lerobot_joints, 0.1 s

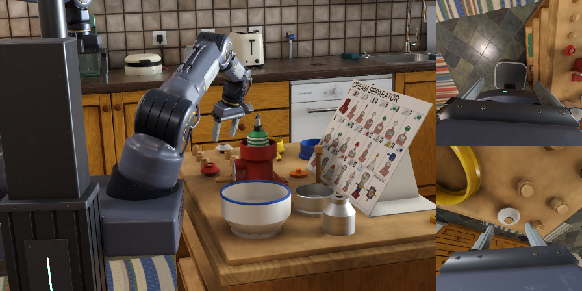R joints 11 65 -13 40 11 60 115, 702 -327 858, 25 23 -94, -68 73 0, 68. L joints -36 18 1 95 -17 80 42, 374 50 1107, 0 0 -100, 0 -100 0, 110. Torso joints 510. Base. Camera -1197 -342 1328, 97 2 -26, 1 -100 -4
{"right_j1.pos": 11.2, "right_j2.pos": 64.7, "right_j3.pos": -13.3, "right_j4.pos": 40.4, "right_j5.pos": 11.5, "right_j6.pos": 60.0, "right_j7.pos": 114.8, "right_grip.pos": 62, "left_j1.pos": -35.8, "left_j2.pos": 17.5, "left_j3.pos": 1.4, "left_j4.pos": 95.2, "left_j5.pos": -16.6, "left_j6.pos": 80.1, "left_j7.pos": 41.9, "left_grip.pos": 100, "t1.pos": 510.3, "forward.pos": 0.0, "left.pos": 0.0, "turn_left.pos": 0.0}

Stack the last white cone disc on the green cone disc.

{"right_j1.pos": 12.1, "right_j2.pos": 66.8, "right_j3.pos": -13.1, "right_j4.pos": 40.3, "right_j5.pos": 11.8, "right_j6.pos": 58.1, "right_j7.pos": 114.0, "right_grip.pos": 62, "left_j1.pos": -35.8, "left_j2.pos": 17.5, "left_j3.pos": 1.4, "left_j4.pos": 95.2, "left_j5.pos": -16.6, "left_j6.pos": 80.1, "left_j7.pos": 41.9, "left_grip.pos": 100, "t1.pos": 510.3, "forward.pos": -0.1, "left.pos": -0.2, "turn_left.pos": 0.0}
